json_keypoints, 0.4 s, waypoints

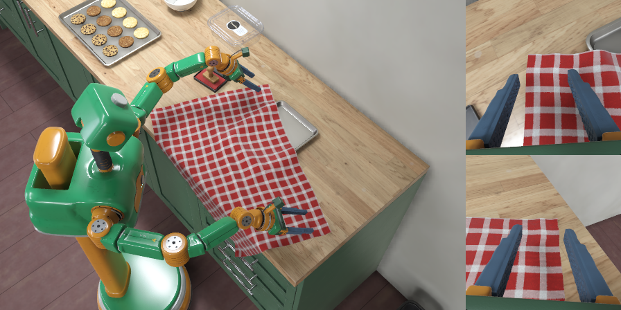R 645 -55 972, 82 27 -50, 30 -95 -1, 52. L 457 489 975, 59 24 -77, 38 -93 0, 60. Camera 519 -808 2439, -6 55 -83, 100 8 -2
{"right": {"points": [546.5, -86.9, 1032.7, 634.4, -20.7, 972.7, 656.1, -89.4, 972.0]}, "left": {"points": [386.6, 460.1, 1067.5, 472.3, 451.5, 974.9, 442.1, 525.7, 974.7]}}

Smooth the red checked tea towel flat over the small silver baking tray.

{"right": {"points": [544.3, -88.1, 1035.0, 632.2, -21.7, 975.3, 654.0, -90.4, 974.4]}, "left": {"points": [384.9, 459.5, 1068.6, 470.8, 451.0, 976.2, 440.6, 525.2, 976.0]}}
